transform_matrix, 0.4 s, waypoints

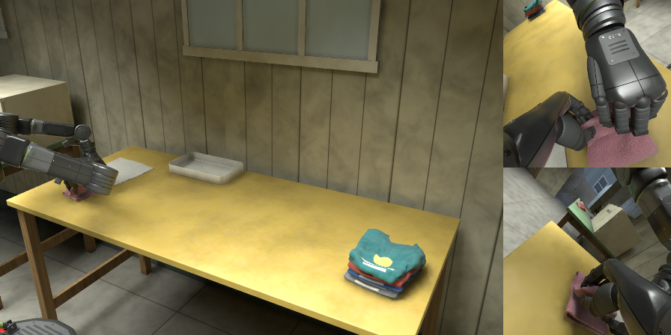R 412 -11 43, 22 25 -94, 16 95 28, 11, tips 15 35 124, 21 60 126, 4 62 125, -14 63 123, -30 64 111. L 496 -25 43, -15 24 -96, 3 97 24, 12, tips 16 -36 123, 21 -62 127, 5 -63 126, -13 -64 123, -30 -67 111. Base. Camera -738 -1605 905, 78 48 -39, 52 -86 -2
right matrix: -0.963 0.161 0.216 0.412 0.214 0.945 0.246 -0.011 -0.165 0.283 -0.945 0.043; gripper: 0.011; thumb: 0.015 0.035 0.124; index: 0.021 0.060 0.126; middle: 0.004 0.062 0.125; ring: -0.014 0.063 0.123; little: -0.030 0.064 0.111
left matrix: -0.989 0.031 -0.148 0.496 -0.005 0.971 0.238 -0.025 0.151 0.236 -0.960 0.043; gripper: 0.012; thumb: 0.016 -0.036 0.123; index: 0.021 -0.062 0.127; middle: 0.005 -0.063 0.126; ring: -0.013 -0.064 0.123; little: -0.030 -0.067 0.111
base: 0.000 0.000 0.000

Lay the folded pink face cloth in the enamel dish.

right matrix: -0.965 0.174 0.198 0.408 0.200 0.972 0.122 -0.035 -0.171 0.157 -0.973 0.050; gripper: 0.043; thumb: 0.015 0.018 0.124; index: 0.021 0.075 0.126; middle: 0.004 0.076 0.125; ring: -0.013 0.076 0.122; little: -0.027 0.078 0.109
left matrix: -0.988 0.033 -0.154 0.492 0.016 0.994 0.110 -0.045 0.156 0.106 -0.982 0.050; gripper: 0.047; thumb: 0.015 -0.016 0.124; index: 0.021 -0.077 0.125; middle: 0.004 -0.078 0.125; ring: -0.013 -0.077 0.122; little: -0.028 -0.079 0.109
